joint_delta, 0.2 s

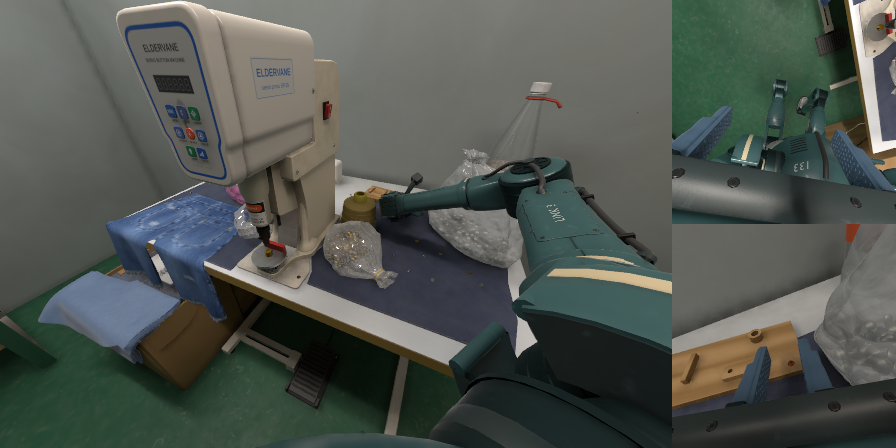R joints 97 61 -128 79 -155 77 117, 531 -639 810, 29 -90 -33, -95 -31 1, 32. L joints 167 24 -122 75 -26 115 -134, 316 156 1237, 0 0 -100, 0 -100 0, 110. Torso joints 244. Base. Head -32 35. Camera 104 -47 1189, 69 -43 -57, -53 -85 0

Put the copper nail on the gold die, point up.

R484496500477497480507486 B500500500
